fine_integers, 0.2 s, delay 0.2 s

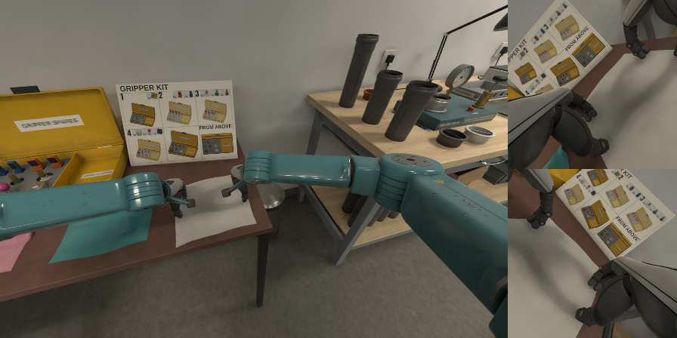R 602 -87 16, 4 0 -100, 99 14 4, 46, tips 15 16 125, 21 77 125, 4 77 125. L 590 104 16, 4 0 -100, -99 11 -4, 46, tips 15 -16 124, 21 -78 125, 4 -78 125. Base. Head -14 41. Camera 170 -21 498, 73 -19 -66, -25 -97 0
60175,-8668,1624,20406,23492,419,4633,1464,1591,12452,2110,7744,12539,397,7703,12502,58991,10408,1605,-20757,23122,-433,4640,1465,-1628,12426,2148,-7754,12533,396,-7783,12547,0,0,0,-2505,7204

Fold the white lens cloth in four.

60171,-8691,1235,20404,23485,403,3003,1545,2947,12249,2107,6976,12440,400,7252,12398,59005,10420,1325,-20761,23116,-436,424,1703,-4721,11616,2020,-5754,12108,398,-6590,12221,1,2,0,-2524,7204
